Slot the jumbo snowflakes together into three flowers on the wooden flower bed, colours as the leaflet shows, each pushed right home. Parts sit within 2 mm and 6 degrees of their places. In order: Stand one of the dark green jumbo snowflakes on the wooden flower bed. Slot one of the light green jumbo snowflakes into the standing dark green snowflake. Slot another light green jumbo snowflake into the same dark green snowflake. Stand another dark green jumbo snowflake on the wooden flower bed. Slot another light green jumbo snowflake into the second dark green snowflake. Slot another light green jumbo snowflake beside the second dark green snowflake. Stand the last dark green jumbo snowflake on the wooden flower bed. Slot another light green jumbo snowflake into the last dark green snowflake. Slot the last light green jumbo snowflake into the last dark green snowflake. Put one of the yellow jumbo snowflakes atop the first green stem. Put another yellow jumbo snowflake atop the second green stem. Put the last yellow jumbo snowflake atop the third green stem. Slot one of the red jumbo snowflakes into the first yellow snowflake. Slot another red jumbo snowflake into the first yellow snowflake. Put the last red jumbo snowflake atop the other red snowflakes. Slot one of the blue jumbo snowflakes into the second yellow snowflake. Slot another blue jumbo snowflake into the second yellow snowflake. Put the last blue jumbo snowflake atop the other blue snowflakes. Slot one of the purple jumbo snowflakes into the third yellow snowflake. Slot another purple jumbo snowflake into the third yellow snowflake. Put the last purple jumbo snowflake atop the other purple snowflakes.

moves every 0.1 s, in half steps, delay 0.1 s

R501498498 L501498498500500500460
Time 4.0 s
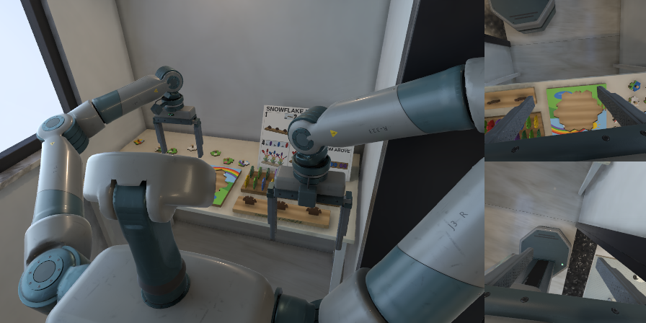C533 R528633372500600500596500473128e586533318 L440644488500600500404500527128e374595438

R500492489e510506502 L499498497500472500460
R499480476e524516494 L501498498500428500460
R499462452e547532480 L501498498500386500460
R505444427e559540454 L501496496500364500460
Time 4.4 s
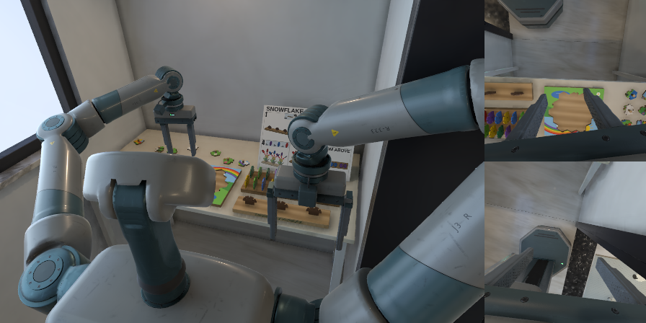C533 R528631370500600500596500473128e587534318 L440644488500600500400500506059e374595438

R516432405e560544425 L501496496500356500475
R529430393 L501496496500354500500
R540434387 L500498496500352500500
R551440387 L499498497500352500500
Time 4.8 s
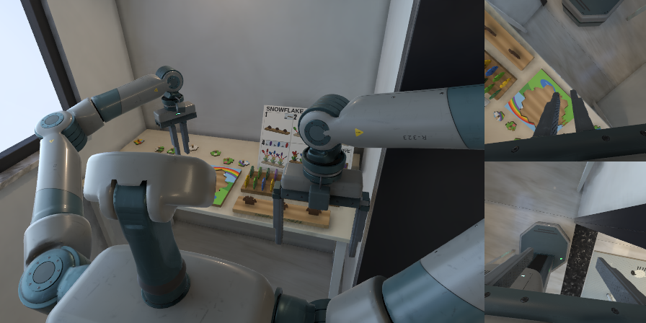C533 R530621356500600501596500473128e596540307 L440644488500600500425500433023e374593437

R557448393e553570394 L499500497500352500500e503484497
R560456403e547572407 L501498498500352500500
R550466421 L501498498500352500500
R539476440 L498496499500352500500
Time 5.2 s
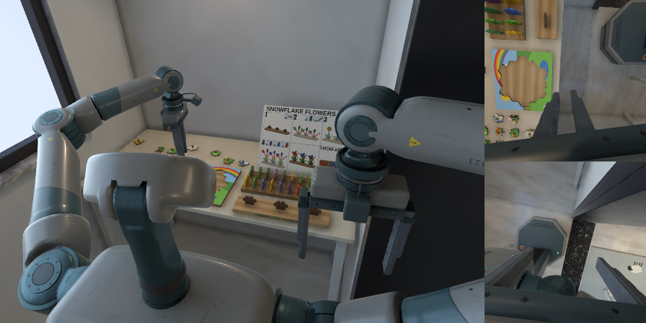C533 R539613340499600501596501473128e605551289 L440644488500600500498500400023e374591436

R525484463 L498498499500354500500
L498500499500354500500
L498500499500354500500e504480495
L499498497502352501500
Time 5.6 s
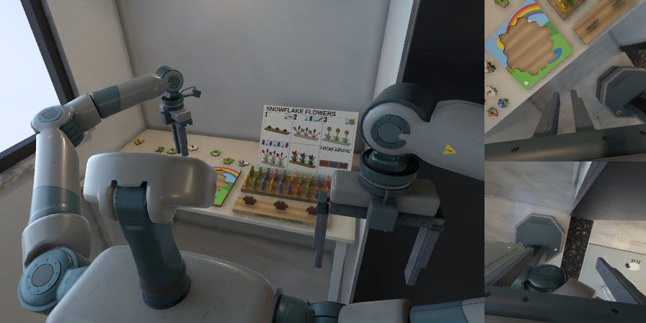C533 R544610334499600500596501473128e609558282 L440644488500600500572500430023e374589435

R500498496 L499498497500380500500
L499496497500424500500
L499498497500466500500
hold
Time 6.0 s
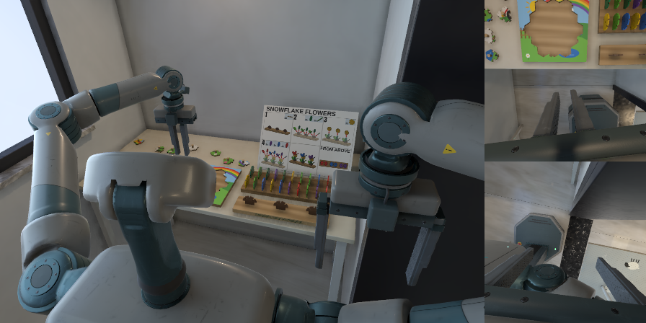C533 R544610333500600500596500473128e609558282 L440643488500600500599500484023e374586434

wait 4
R497498497 L497496497
hold
hold
hold
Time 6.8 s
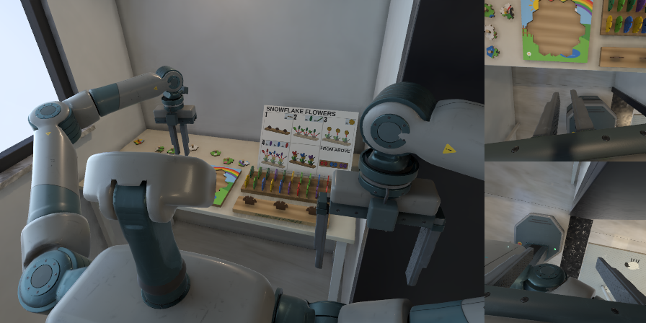C533 R544610333500600500596500473128e609558282 L440643488500600500599500487023e374585434

hold
B501500498
B509501488
B521502470
B532502454
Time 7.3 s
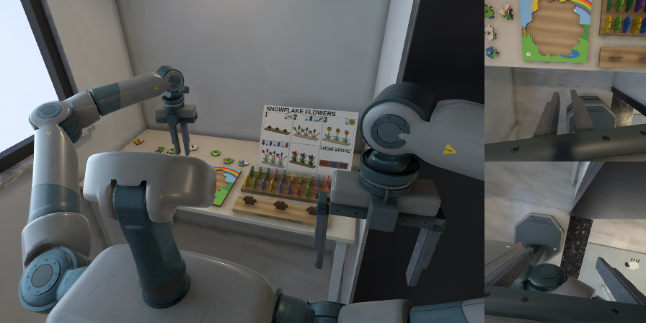C533 R544610333500600500596500472128e609558282 L442643488500600500599500485023e376585437

B537502447
R504500501 B536502450
B527502462
B513501481
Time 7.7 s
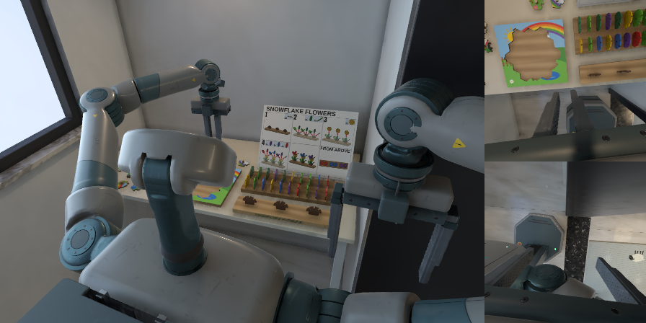C533 R551610337500600499591500459128e608558276 L472644505500600499596500472023e398586461

hold
hold
hold
hold
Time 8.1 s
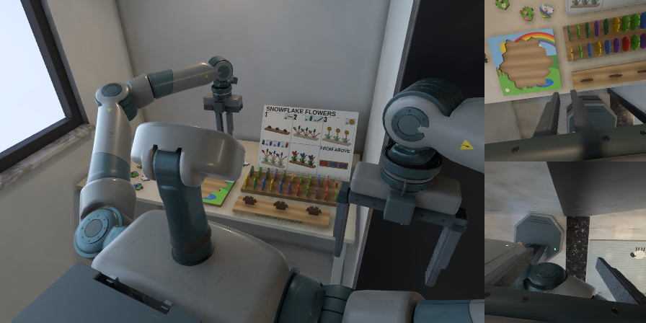C533 R551610335500600500590500456128e607558273 L478643506500600500595500468023e403585466

hold
hold
hold
hold
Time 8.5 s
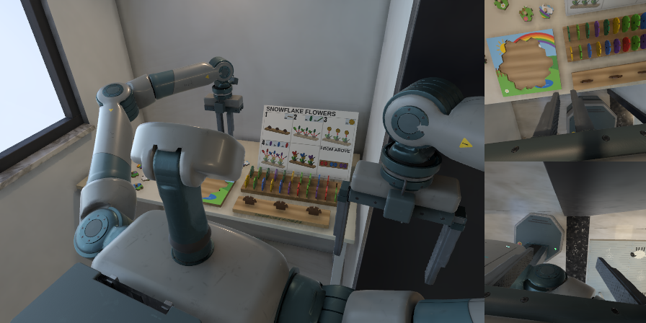C533 R552610337500600500590500456128e607558274 L479644507500600500595500468023e404585467

hold
hold
hold
hold
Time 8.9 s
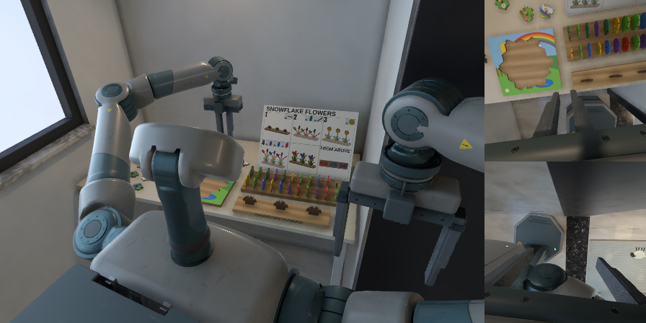C533 R552610336500600500590500456128e607558274 L478643507500600500595500469023e404585467

hold
L504492500
L512494507
L528522526507500498500
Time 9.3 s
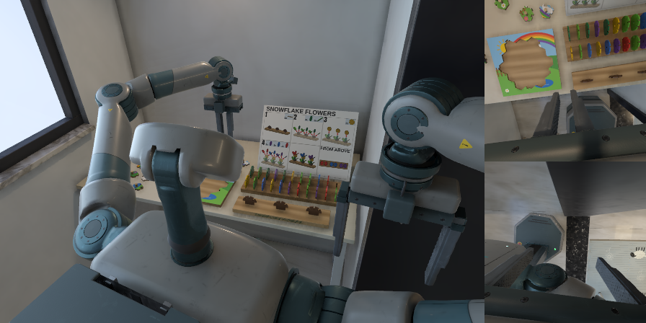C533 R552610336500600500590500456128e607558274 L479643507500600500595500469023e404585467

L541560548514500497500
L553592568520500493500
L555602580524500492500
L555604588525498491500
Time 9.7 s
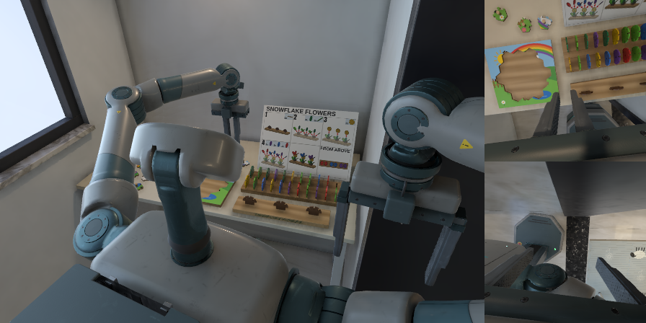C533 R552610336500600500590500456128e607558274 L485652515502600506595500468023e409589469

L554602592528498489500
L553600594528500489500
L550602593528500489500
L545602587527500491500e544560513
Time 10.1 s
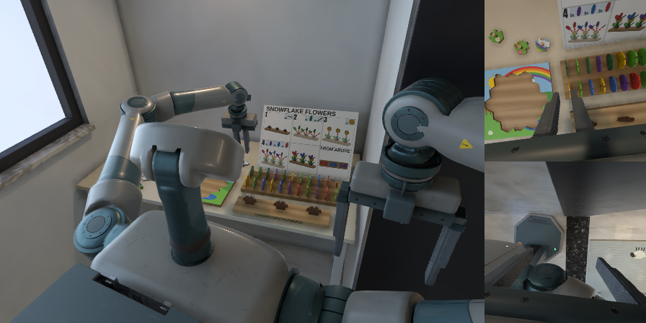C533 R552610336500600500590500456128e607558274 L494669530506598520595500469023e416598472

L536604577524500492500e541562512
L527592556519500495500e533556509
L516578536e526546506
L508554518
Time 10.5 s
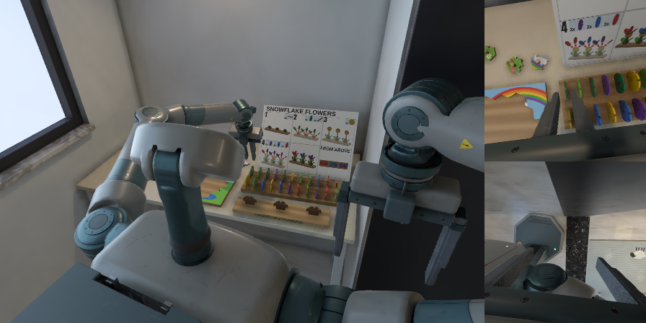C533 R552610336500600500590500456128e607558274 L500685541509595531595501469023e422607474

L502534507
hold
hold
hold
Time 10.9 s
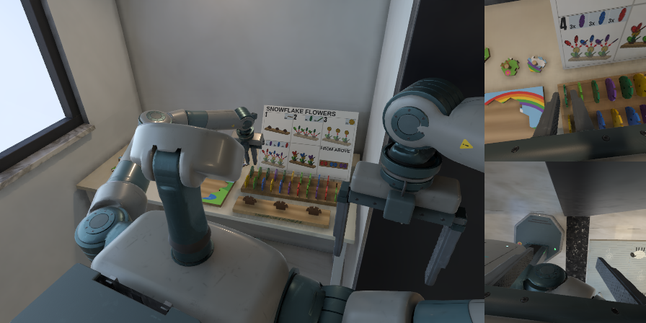C533 R552610336500600500590500456128e607558274 L501691543510594533595501469023e424611474

hold
L498524499
L496548499
L496568499
L496568499
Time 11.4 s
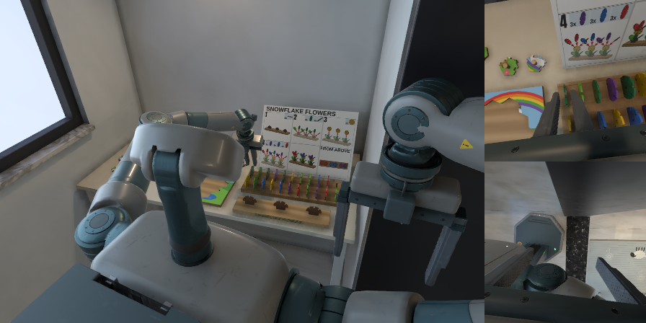C533 R552610336500600500590500456128e607558274 L501694543510594533595501469023e424613475

L498550499
L498530499
hold
hold
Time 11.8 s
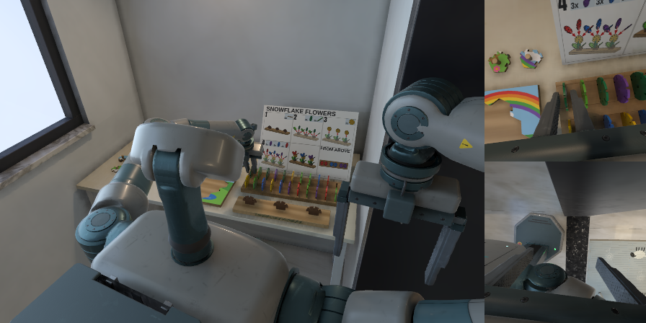C533 R552610336500600500590500456128e607558274 L500704543510594533595501469023e425618475

hold
L499498497500500500478
hold
hold
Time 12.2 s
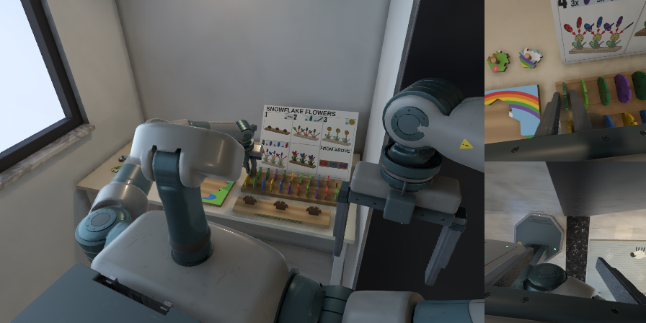C533 R552610336500600500590500456128e607558274 L500704543510594533595501469005e425619475

hold
hold
hold
L498476499
L499452497
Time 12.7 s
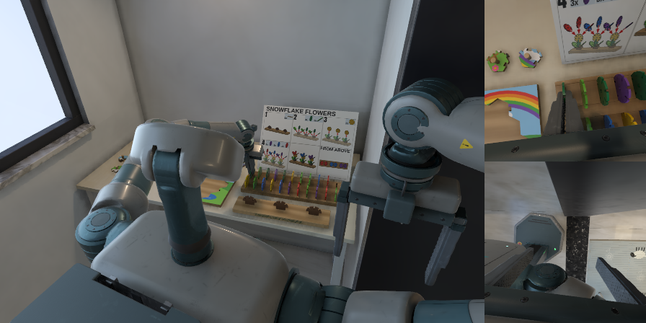C533 R552610336500600500590500456128e607558274 L500704543510594533595501469004e425619475

L497418481
L495398459
L493396426
L492408396498500499500e444432489
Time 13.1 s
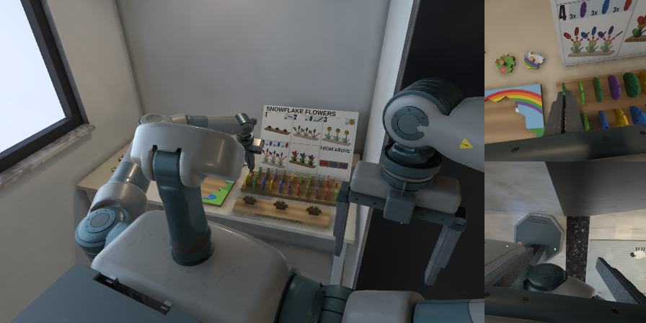C533 R552610336500600500590500456128e607558274 L500694541510594533595501469004e422613475

L490424373e445436487
L490436363e450438485
L487444357e456448485
L486452355e463454485
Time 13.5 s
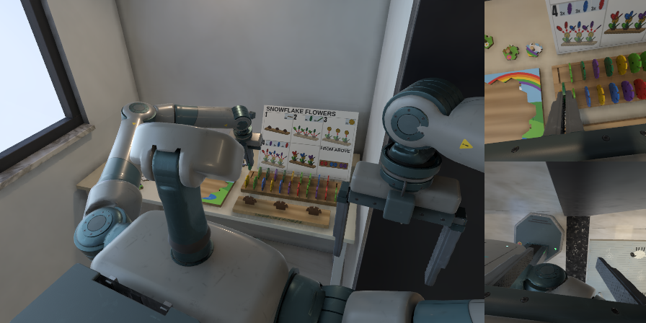C533 R552610336500600500590500456128e607558274 L499681523511594534595500469004e413602473

L487468353
L487490359
L489522390
L494548429
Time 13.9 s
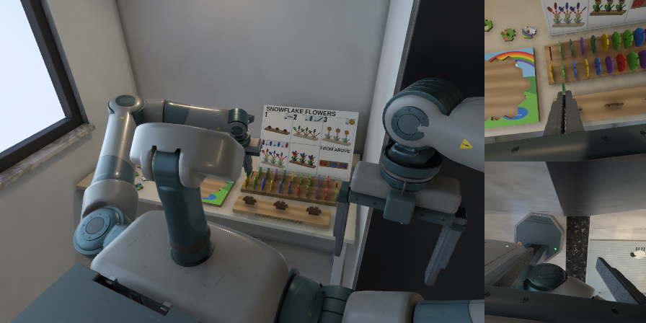C533 R552610336500600500590500456128e607558274 L497675501511594533595500469004e407595470

L497558464
L498552484
L498536493
L500522496
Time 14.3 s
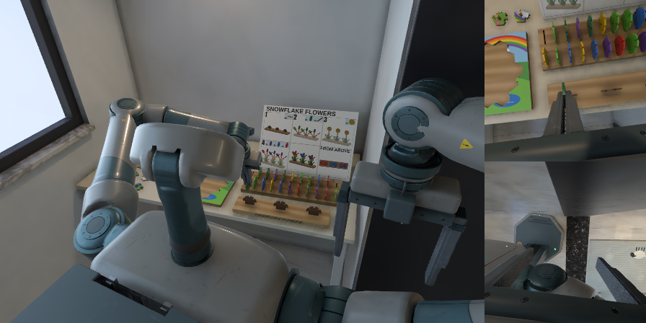C533 R552610336500600500590500456128e607558274 L497683492510594532595500469004e407599471

L499512497
hold
hold
hold
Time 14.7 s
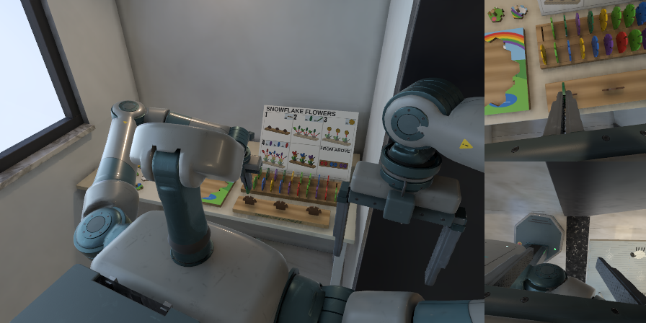C533 R552610336500600500590500456128e607558274 L497686492510594532595500469004e407601472

hold
L499484504e503486497
L499468514
L503456546
L505456579502500501500
